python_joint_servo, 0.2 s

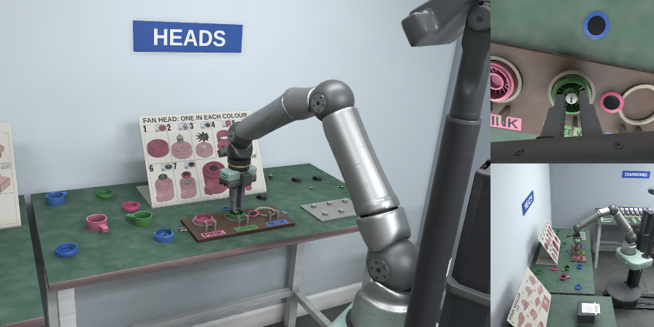R joints 15 31 0 91 0 58 -4, 576 -136 54, 0 0 -100, -18 -98 0, 16. Torso joints 381. Base. Camera -229 933 644, 56 -76 -32, -79 -61 6
arm.servo_j([0.254, 0.539, 0.008, 1.594, -0.004, 1.005, -0.069])
arm.gripper.move(0.016)
torso.move(0.381)
base.move(0.000, 0.000, 0.000)

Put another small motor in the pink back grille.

arm.servo_j([0.285, 0.497, -0.002, 1.582, 0.003, 1.059, -0.086])
